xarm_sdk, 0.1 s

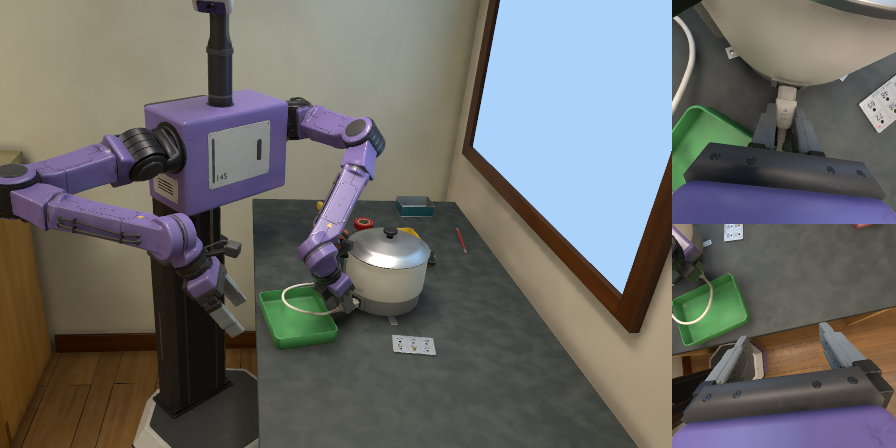R 476 -296 176, 38 42 -82, 74 -68 0, 94. L 473 48 43, 5 50 -87, 100 -9 1, 24. Base. Camera 1248 -928 877, -58 69 -44, 74 67 8
right.set_servo_cartesian([475.9, -296.3, 175.7, -179.7, -34.9, 47.2])
right.set_gripper_position(850)
left.set_servo_cartesian([473.1, 48.4, 43.3, 179.6, -29.8, 85.2])
left.set_gripper_position(221)
base.move(0.0, 0.0, 0.0)

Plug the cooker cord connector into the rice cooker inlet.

right.set_servo_cartesian([476.3, -295.1, 176.0, -179.7, -34.8, 47.2])
left.set_servo_cartesian([473.2, 48.3, 41.7, 179.5, -29.6, 85.3])
left.set_gripper_position(0)
